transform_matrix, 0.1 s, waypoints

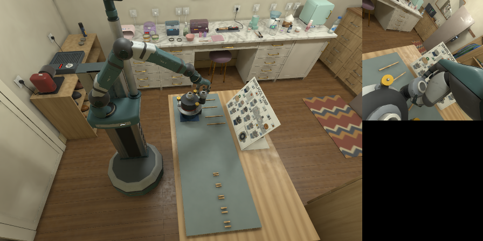R -17 630 1103, 8 2 -100, -22 98 0, 31, tips 15 15 124, 16 78 125, 6 44 63. Base. Camera 852 393 1921, -62 6 -78, 11 99 0
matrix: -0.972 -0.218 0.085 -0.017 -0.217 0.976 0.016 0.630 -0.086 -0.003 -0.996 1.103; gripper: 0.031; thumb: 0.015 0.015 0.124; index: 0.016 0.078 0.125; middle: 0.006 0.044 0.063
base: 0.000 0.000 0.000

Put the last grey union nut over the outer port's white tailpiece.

matrix: -0.972 -0.218 0.085 -0.017 -0.217 0.976 0.015 0.630 -0.087 -0.004 -0.996 1.097; gripper: 0.016; thumb: 0.016 0.029 0.122; index: 0.016 0.065 0.123
